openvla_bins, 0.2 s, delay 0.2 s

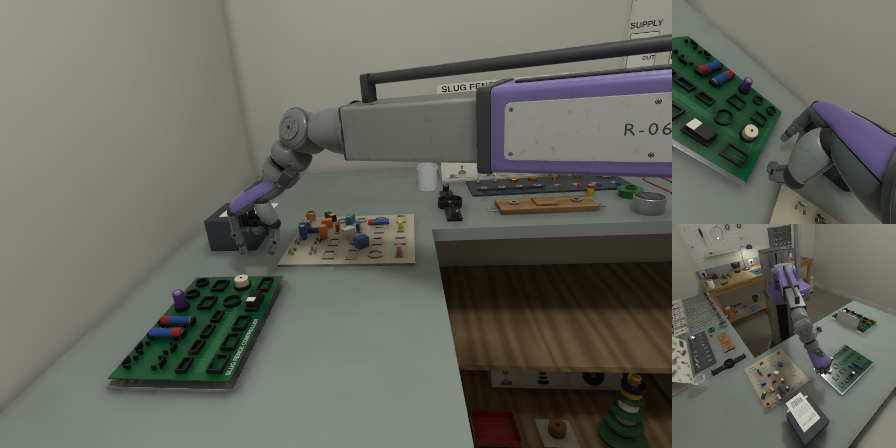R -146 43 742, 8 92 38, -99 2 16, 18, tips 15 21 122, 15 72 123, 6 36 87, -9 32 78, -18 32 70. Base. Camera 376, -10 -92 -38

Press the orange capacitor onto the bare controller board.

154 114 161 128 128 128 27 128 130 128 128 126 128 128 128 128 128 127 128 128 128 128 128 128 128
